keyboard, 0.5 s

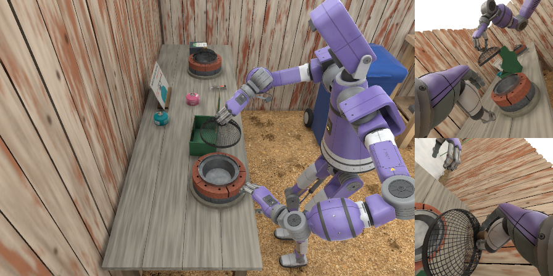R 68 733 925, -58 80 15, -43 -15 -89, 20, tips 15 27 124, 21 61 126, 4 62 125, -12 56 122. L 171 873 632, -36 82 44, 44 57 -70, 70, tips 15 -5 124, 21 -89 125, 4 -89 125, -13 -90 122. Base. Camera 1109, 0 67 74, 100 -1 0

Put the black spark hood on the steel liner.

R> a2 f90 s36 q9 x15
